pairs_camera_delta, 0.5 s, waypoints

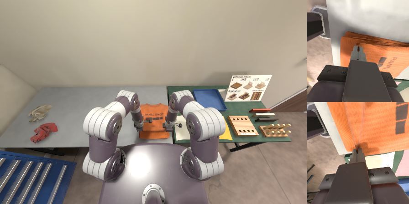R 121 244 902, 0 57 82, -2 -82 57, 5. L -107 240 907, 0 56 83, -2 -83 56, 4. Base. Head 0 54. Camera 1776, 0 -58 -81

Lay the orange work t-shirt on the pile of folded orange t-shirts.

R: position x=+1 y=+47 z=+1 rotation rx=-1.0 ry=+0.0 rz=+0.0 grip=-5 | L: position x=+1 y=+46 z=+2 rotation rx=-0.8 ry=+0.1 rz=-0.1 grip=-4 | base forward=+0 left=+0 turn_left=+0.0
